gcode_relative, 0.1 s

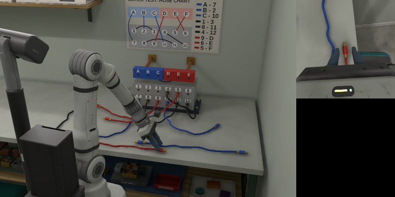R 365 -195 886, 5 -53 -85, -100 -9 0, 36. Base. Camera -847 -581 1739, 85 30 -44, 33 -94 -1

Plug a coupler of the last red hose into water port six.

G91 G1 X-0.3 Y0.0 Z-0.9
